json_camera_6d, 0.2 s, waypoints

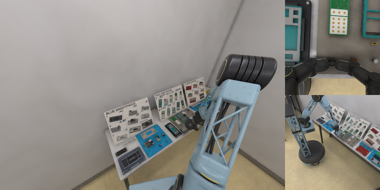R 411 328 927, -13 60 79, 86 -33 39, 10, tips 0 -18 158, 30 122 159, 0 15 160, -30 122 159. Base. Camera 1635, 0 -83 -56
{"arm": {"position": [0.411, 0.328, 0.927], "rotation": [-0.497, -0.729, 0.471, 0.858, -0.333, 0.390], "gripper": 0.010, "thumb": [0.000, -0.018, 0.158], "index": [0.030, 0.122, 0.159], "middle": [0.000, 0.015, 0.160], "ring": [-0.030, 0.122, 0.159]}, "base": [0.000, 0.000, 0.000]}

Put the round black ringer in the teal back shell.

{"arm": {"position": [0.409, 0.325, 0.930], "rotation": [-0.511, -0.612, 0.603, 0.859, -0.334, 0.389], "gripper": 0.008, "thumb": [0.000, -0.017, 0.157], "index": [0.030, 0.123, 0.159], "middle": [0.000, 0.013, 0.159], "ring": [-0.030, 0.123, 0.159]}, "base": [0.000, 0.000, 0.000]}
